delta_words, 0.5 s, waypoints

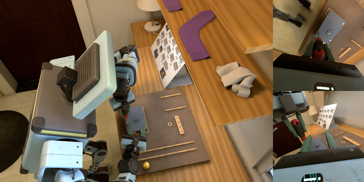R -60 947 550, 20 6 98, 98 0 -20, 46. L -127 940 629, 1 100 1, 88 -2 48, 33. Base. Camera 1152, -6 78 63, 100 7 0

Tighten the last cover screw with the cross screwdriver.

R right 0 L up 4 away 1 ccw 11 close 12 B500500500
